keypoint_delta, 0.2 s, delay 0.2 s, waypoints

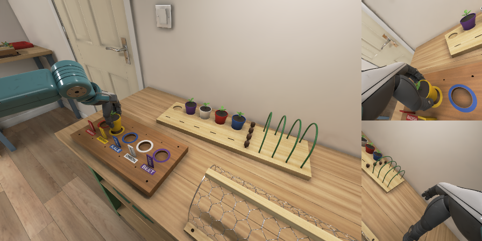R 446 180 103, 0 100 0, 46 0 89, 96, tips 15 -12 123, 21 106 124, 4 106 125. L -244 339 451, 0 100 0, 3 0 -100, 42, tips 15 -17 124, 24 -73 125, 6 -74 125. Base. Head 27 37. Camera 419, 0 61 79, 100 0 0

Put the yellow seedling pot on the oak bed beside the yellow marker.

R500501501501500499501500499 L497500499501500513502501484t501490499i499505499m500506498 B500500500 E499500
